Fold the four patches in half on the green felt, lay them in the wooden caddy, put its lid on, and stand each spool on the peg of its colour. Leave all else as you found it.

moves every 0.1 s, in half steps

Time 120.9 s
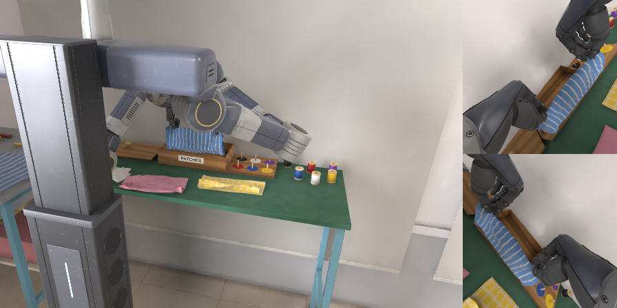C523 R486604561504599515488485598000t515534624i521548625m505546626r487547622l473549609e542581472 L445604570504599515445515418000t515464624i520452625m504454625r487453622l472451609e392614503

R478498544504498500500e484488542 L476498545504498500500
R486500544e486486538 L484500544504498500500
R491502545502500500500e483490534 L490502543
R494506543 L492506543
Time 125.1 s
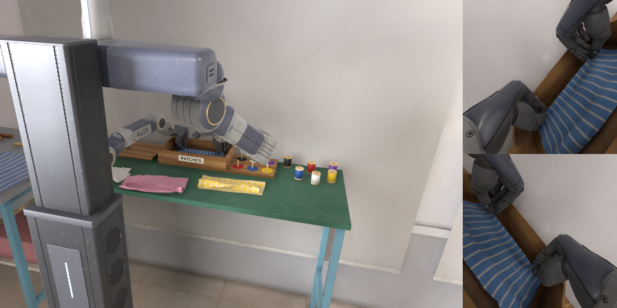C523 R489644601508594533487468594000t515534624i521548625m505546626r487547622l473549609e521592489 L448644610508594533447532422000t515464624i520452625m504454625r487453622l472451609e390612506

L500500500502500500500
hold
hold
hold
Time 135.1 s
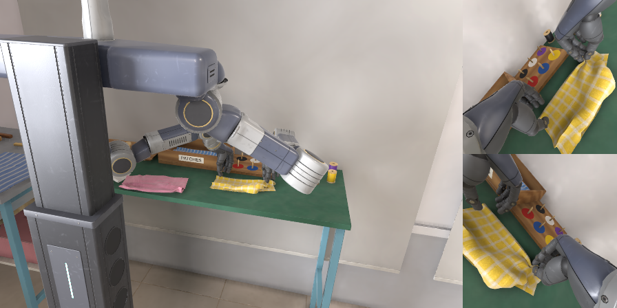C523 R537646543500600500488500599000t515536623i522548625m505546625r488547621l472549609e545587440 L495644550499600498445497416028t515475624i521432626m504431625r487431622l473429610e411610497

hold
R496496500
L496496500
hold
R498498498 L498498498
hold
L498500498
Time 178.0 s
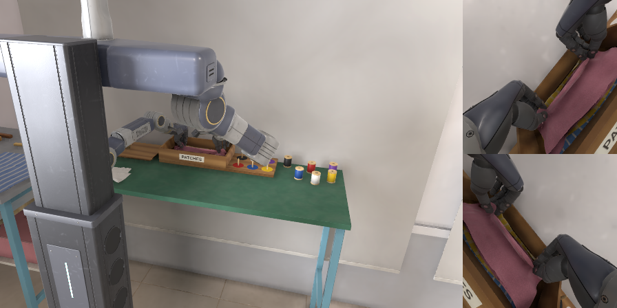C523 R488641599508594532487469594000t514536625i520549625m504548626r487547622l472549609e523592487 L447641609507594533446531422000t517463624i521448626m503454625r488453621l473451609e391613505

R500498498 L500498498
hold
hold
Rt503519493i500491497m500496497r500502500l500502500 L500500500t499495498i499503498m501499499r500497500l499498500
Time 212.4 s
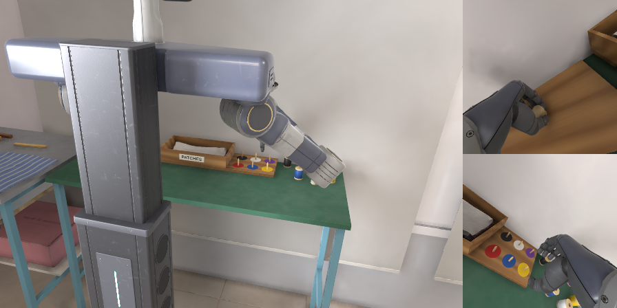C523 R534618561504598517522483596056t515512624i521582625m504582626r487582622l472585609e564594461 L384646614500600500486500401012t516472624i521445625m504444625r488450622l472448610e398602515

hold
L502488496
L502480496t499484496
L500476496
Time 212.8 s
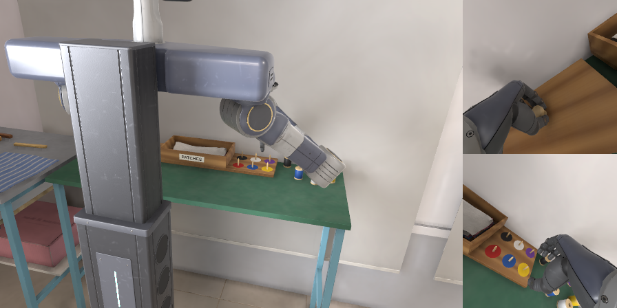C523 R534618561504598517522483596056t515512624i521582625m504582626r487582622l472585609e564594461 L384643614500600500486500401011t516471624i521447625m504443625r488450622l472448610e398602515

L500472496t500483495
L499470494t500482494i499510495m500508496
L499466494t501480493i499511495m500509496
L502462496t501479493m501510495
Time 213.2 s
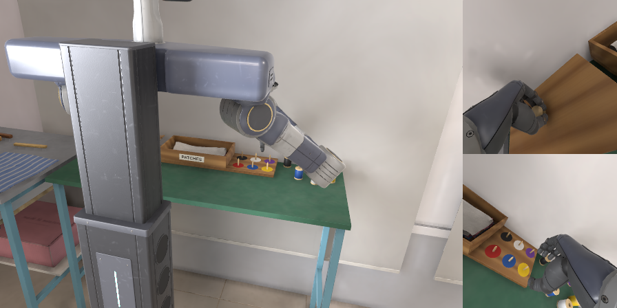C523 R534618561504598517522483596056t515512624i521582625m504582626r487582622l472585609e564594461 L384637613500600500486500401008t516468623i521449624m503443626r488450622l472448610e398602515

L504456496t501478493i499512496m501512495r500502500l500502500
L509450493
L517444490
L527448489t500480493m501515493r500501499
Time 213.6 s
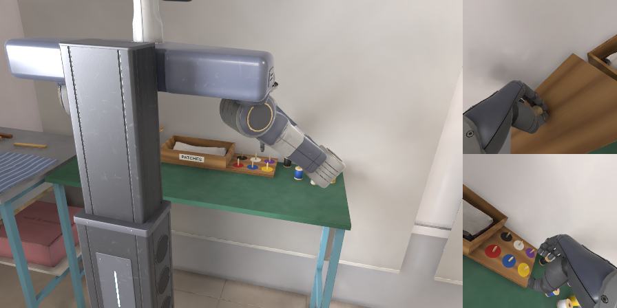C523 R534618561504598517522483596056t515512624i521582625m504582626r487582622l472585609e564594461 L387627612500600500486500401006t516467623i522450625m503442627r488451622l472450610e398601516

L535458486
L549470484
L564480483
L582484481
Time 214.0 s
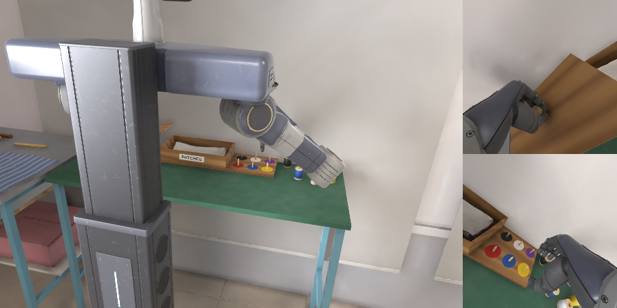C523 R534618561504598517522483596056t515512624i521582625m504582626r487582622l472585609e564594461 L396622610500600500486500401005t516467623i522451624m502442626r487452621l472450610e402602515

L596488477t499481493i498508496m503515492
L604488474
L606492474
L604494476
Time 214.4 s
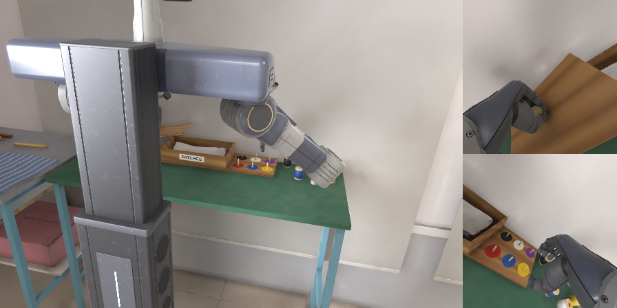C523 R534618561504598517522483596056t515512624i521582625m504582626r487582622l472585609e564594461 L419620605500600500486500401005t516466623i521451624m502442626r487452621l472450610e410606511

L604496476
L604496476t498482493m503516491
L606498476
L600500479
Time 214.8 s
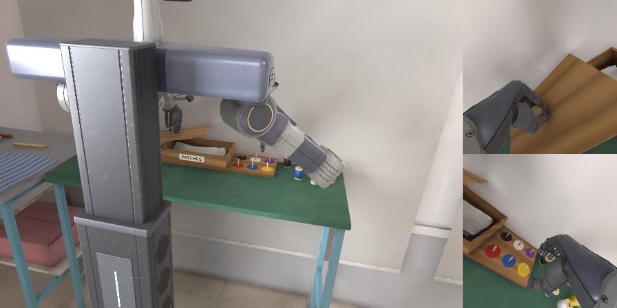C523 R534618561504598517522483596056t515512624i521582625m504582626r487582622l472585609e564594461 L442620600500600500486500401005t516466623i521451624m501443626r487452621l472450610e418607509

L591500482
L575498486
L557498490
L541500491t497482494m504517491r500501500
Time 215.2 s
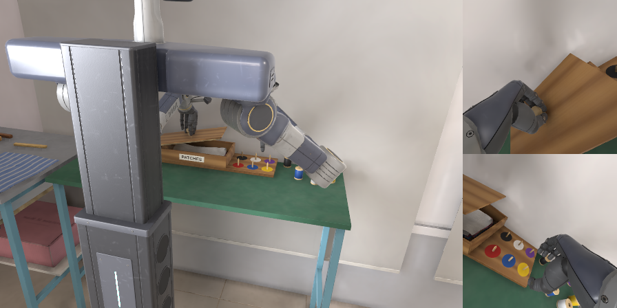C523 R534618561504598517522483596056t515512624i521582625m504582626r487582622l472585609e564594461 L460621597500600500486500401005t516467623i521451624m501443626r487451621l472450610e424605509

L530502495
L522502498m502516492
L518502496t498481493i499506497
L510504497
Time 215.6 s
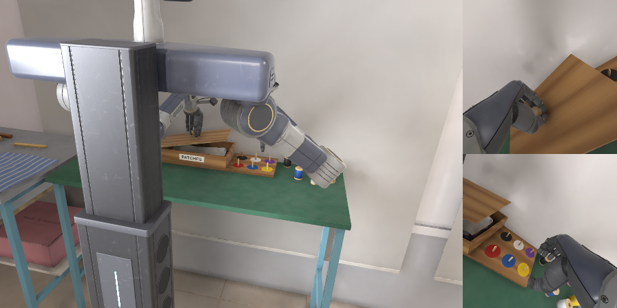C523 R534618561504598517522483596056t515512624i521582625m504582626r487582622l472585609e564594461 L465622597500600500486500401005t514467623i520453623m502442626r487451622l472450610e427605509

L506502499i500505498m503517490
hold
hold
L498498498
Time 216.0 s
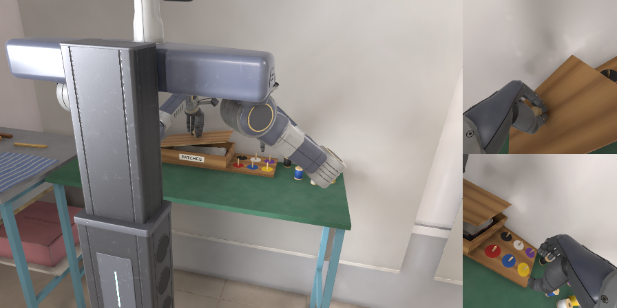C523 R534618561504598517522483596056t515512624i521582625m504582626r487582622l472585609e564594461 L466623597500600500486500401005t514467623i521453623m507442626r487451622l472450610e427605509

Li499504498m498516491r501502499
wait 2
L498498498
L496500498
Lt501481494i499504499m499517491r501503498
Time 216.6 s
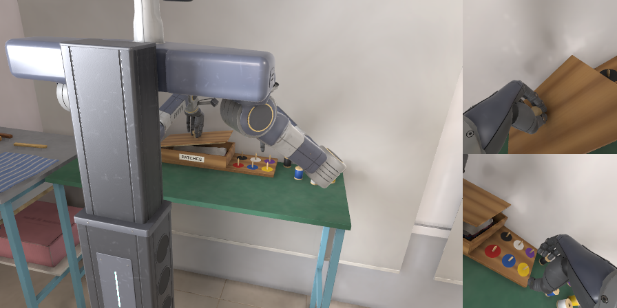C523 R534618561504598517522483596056t515512624i521582625m504582626r487582622l472585609e564594461 L466623597500600500485500401005t514467623i521453623m506442626r487451622l472450610e427605509

hold
hold
L500496498502500502500
L500496498504502504500
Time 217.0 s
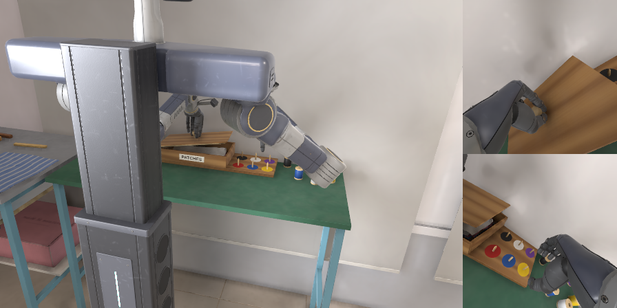C523 R534618561504598517522483596056t515512624i521582625m504582626r487582622l472585609e564594461 L466623597499600500486500401006t514467623i521452624m509442626r487451622l472450610e427605509

L502496498505504506500
L502496498505504508500
L504498498507506507500
L504500498507506507500t502481493m496518490r501504498
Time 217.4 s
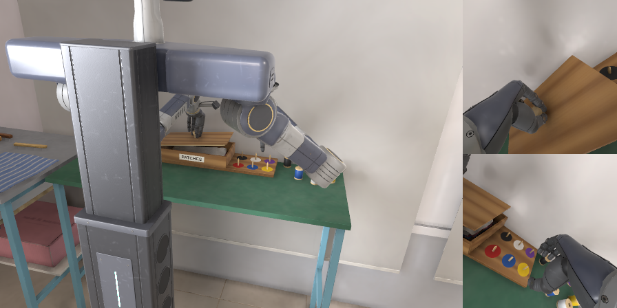C523 R534618561504598517522483596056t515512624i521582625m504582626r487582622l472585609e564594461 L466624597495600505482504402005t514467623i521452624m509442626r487451622l472450610e427605508

L504500500507506507500
L504502500505504508500
L504506498505502506500
L504508498505502506500
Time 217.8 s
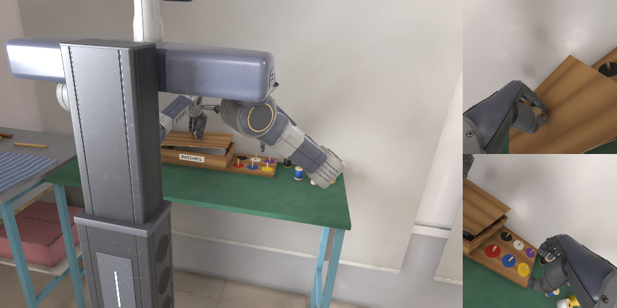C523 R534618561504598517522483596056t515512624i521582625m504582626r487582622l472585609e564594461 L467625597490599509479507403005t515467623i521452624m504442626r487451622l472450610e426606507

L504506500502502504500
L502504500502502504500
L500502498
hold
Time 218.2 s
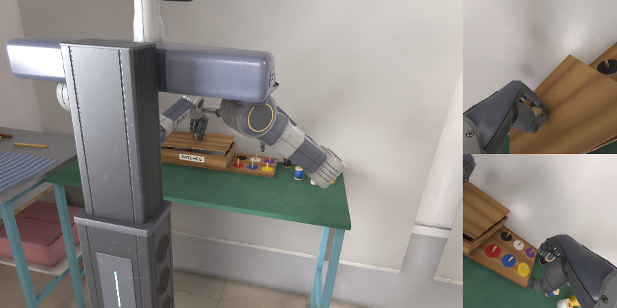C523 R534618561504598517522483596056t515512624i521582625m504582626r487582622l472585609e564594461 L468627598487599511477508403005t515467623i521452624m504442626r487451622l472450610e426607506

hold
hold
L500498500500502500500
L500500502500504502500
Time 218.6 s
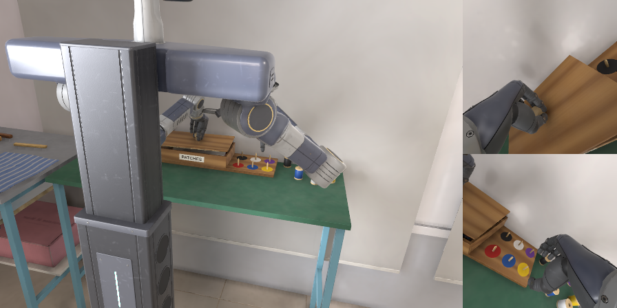C523 R534618561504598517522483596056t515512624i521582625m504582626r487582622l472585609e564594461 L468627597487599511477508403005t515467623i521452624m504442626r487451622l472450610e426607506

L498502502498504502500
L498504500498504502500
L500506500498504502500
L500508498
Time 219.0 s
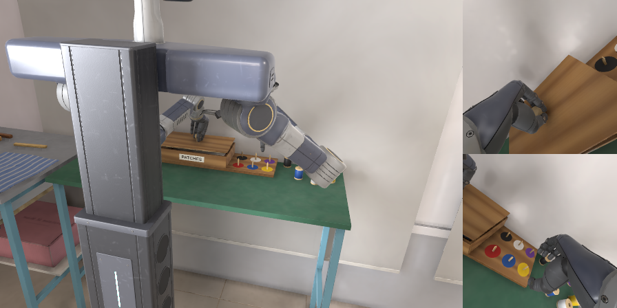C523 R534618561504598517522483596056t515512624i521582625m504582626r487582622l472585609e564594461 L468629598486598510473506404005t515467623i521452624m504442626r487452622l472450610e426606507

L498506498
L498506498
hold
hold
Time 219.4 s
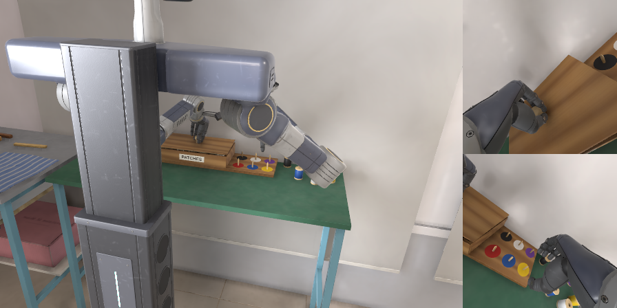C523 R534618561504598517522483596056t515512624i521582625m504582626r487582622l472585609e564594461 L468630598486598510472506404005t516467623i521452624m504442626r487452622l472450610e426607507

L500498496500504500500
hold
L498498498500504500500
L498500498500504500500t499482494i500504498
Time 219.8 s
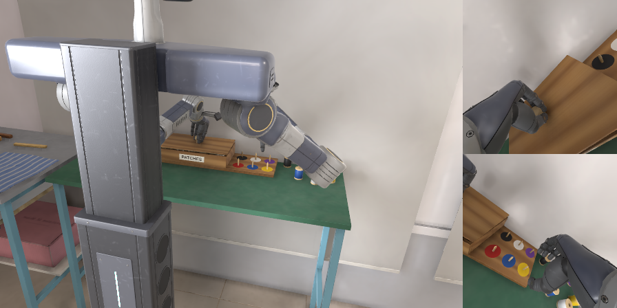C523 R534618561504598517522483596056t515512624i521582625m504582626r487582622l472585609e564594461 L468630598486598510470506405005t516467623i521451625m504442626r488452621l472450610e426607507

L498504498
L498508498
L498514498
L498518498
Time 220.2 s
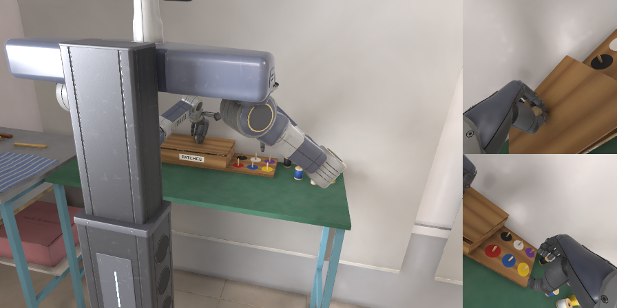C523 R534618561504598517522483596056t515512624i521582625m504582626r487582622l472585609e564594461 L468630598487598511469506405005t516467623i521451624m504442626r488452621l472450610e425607506

L498520498
L498524498
hold
Lt502479492i499509495m501510496r500500501
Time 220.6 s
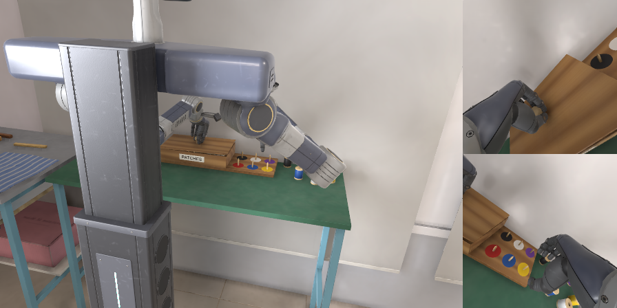C523 R534618561504598517522483596056t515512624i521582625m504582626r487582622l472585609e564594461 L468631598487599511469506405004t516466623i521452624m504442626r487452622l472450610e425607506

hold
hold
L496510500i499504498m500511495r501503498
L496502500
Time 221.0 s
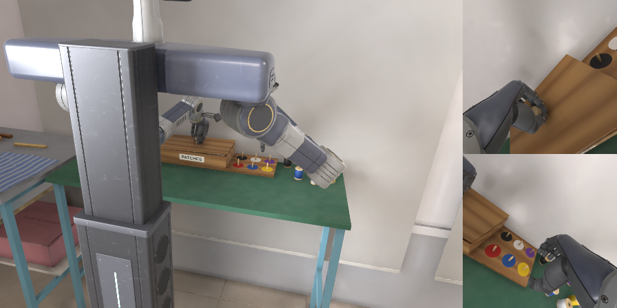C523 R534618561504598517522483596056t515512624i521582625m504582626r487582622l472585609e564594461 L468631598486598511469506405003t516466623i521454622m504441626r487450623l472450610e425607506

L496500500
L496498500500502500500
L494496499
hold
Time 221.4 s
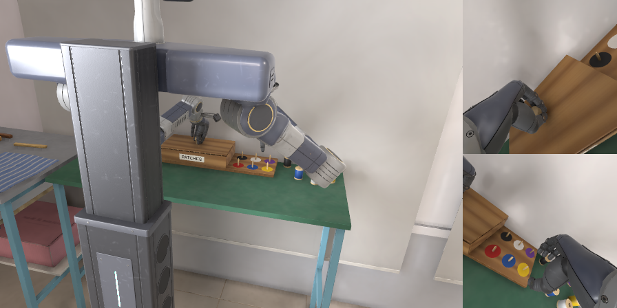C523 R534618561504598517522483596056t515512624i521582625m504582626r487582622l472585609e564594461 L468632598486598510467505406003t516466623i521454623m504441626r487450623l472450610e425607506

L496496498
hold
L496500498t502481493i499505498m501513494r501505498
L496502498
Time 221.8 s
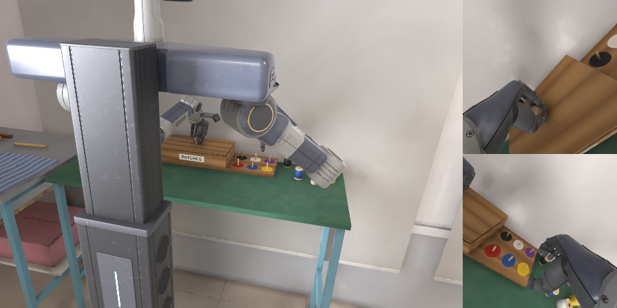C523 R534618561504598517522483596056t515512624i521582625m504582626r487582622l472585609e564594461 L467632598486598511467506406003t516465623i521453623m504441626r487450623l472450610e425607506

L496504498
L498506498500500500500
hold
hold
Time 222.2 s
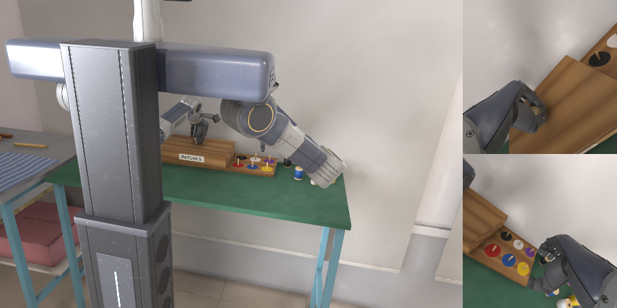C523 R534618561504598517522483596056t515512624i521582625m504582626r487582622l472585609e564594461 L467632598486598511467506406003t516465623i521453623m504441626r487450623l472450610e425608506

hold
L498508498
L498510498
L498514498
L498518498
L498522496i500504498r501505497
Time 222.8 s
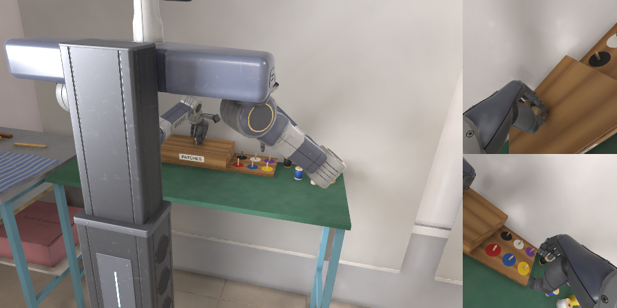C523 R534618561504598517522483596056t515512624i521582625m504582626r487582622l472585609e564594461 L468632599486598512467507406003t516465623i521453623m504441626r487450623l472450610e425607506

L496524496
Lt502480493i499505499m501515494r501506497
hold
hold
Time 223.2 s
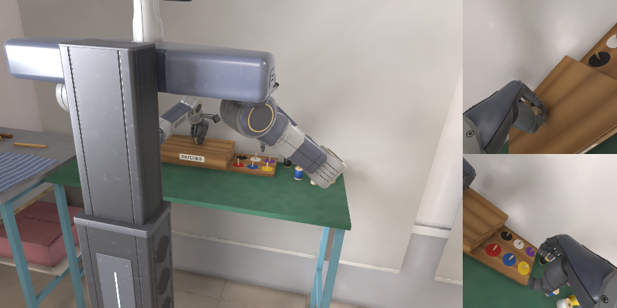C523 R534618561504598517522483596056t515512624i521582625m504582626r487582622l472585609e564594461 L468632599487598512467507406003t515465623i520453624m505441627r486451622l472450610e425607506

L496524496i500506497r502506497l500501500
Lt502485495i500505498m500511495r502505498
L496512496t501495499i500501500m500504499r500502499l501500500
L496502496t500501500i499499500m500499500r500499500l500498500
L496498496t500502500i499497500m500498500r500498500l500497500
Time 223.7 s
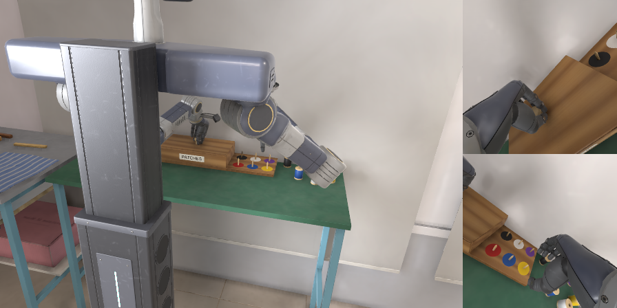C523 R534618561504599517522483596056t515512624i521582625m504582626r487582622l472585609e564594461 L468632599486598511467506406005t515467623i521453624m505440627r486449623l473450610e425607506

L495496494t500503499i500493501m500497499r500496500l500496500
Lt500504500i500494501m500496500r500497499l500495500
Lt499513501i500480501m500492498r500480499l499482500
L498496496t500517502i500475500m500487498r500468499l499478500
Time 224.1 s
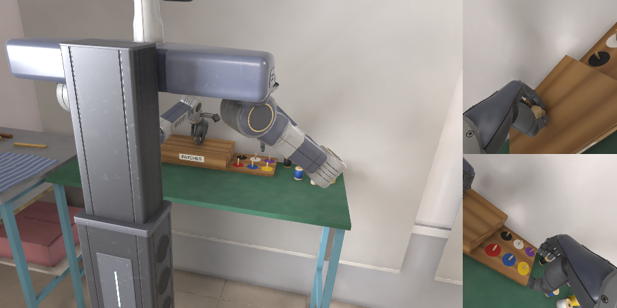C523 R534618561504598517522483596056t515512624i521582625m504582626r487582622l472585609e564594461 L467632598486598511467506406024t515475623i520439625m505433626r486436622l472437610e425608506

Lt500512502i500475499m500487499r501481499l500483500
Lt500505501i500489500m500492500r502493499l501489499
L498498498i500498500r501502499l501494499
hold
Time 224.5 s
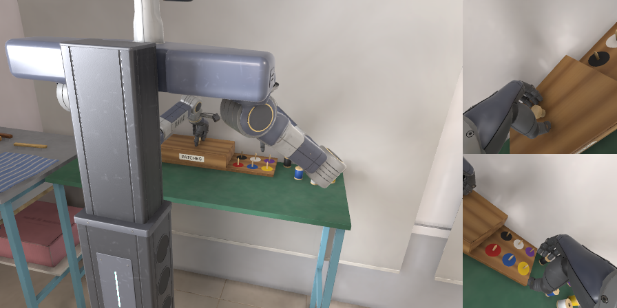C523 R534618561504598517522483596056t515512624i521582625m504582626r487582622l472585609e564594461 L467632598486598511467505406047t515484625i520422625m504423625r488422621l472422609e425608506

L498496498r500501500
L498490496500502498500m500501500
L498482496502504496500
L496474496499504494500
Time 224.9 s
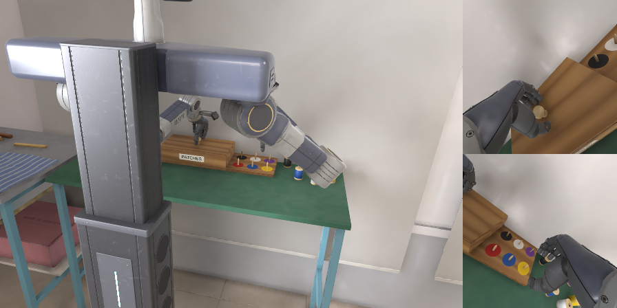C523 R534618561504598517522483596056t515512624i521582625m504582626r487582622l472585609e564594461 L467630598488599511466506406046t515484625i520423625m504423625r487423621l473421609e424608506

L496466496499504494500
L496462498499504494500
L494464497500504496500
L483468494499506494500
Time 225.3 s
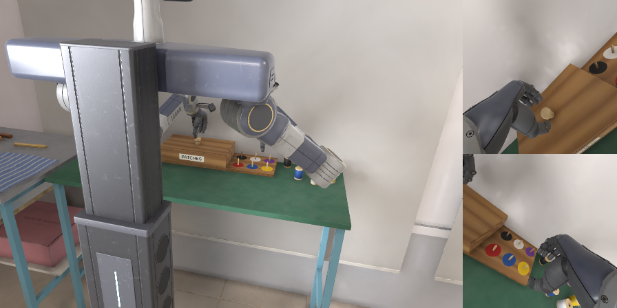C523 R534618561504598517522483596056t515512624i521582625m504582626r487582622l472585609e564594461 L466622597492599511463507407046t515484625i520423625m504424625r488423621l473421609e424607507

L471470489499506492500
L456472483497506492500
L445474476497506492500
L439478475497506492500
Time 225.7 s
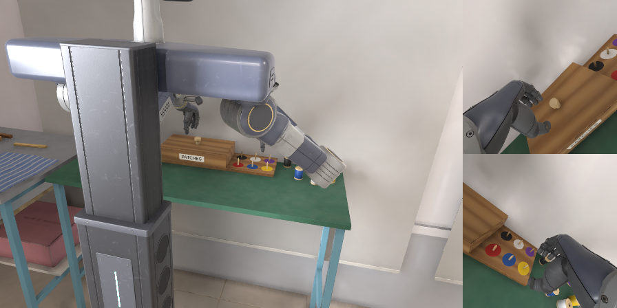C523 R534618561504598517522483596056t515512624i521582625m504582626r487582622l472585609e564594461 L456615593499600510459509409045t515484625i520423625m504424625r488423621l473421609e420609506

L441484472497506492500
L446490470500504496500
L450492469500504498500
L452494467500506500500
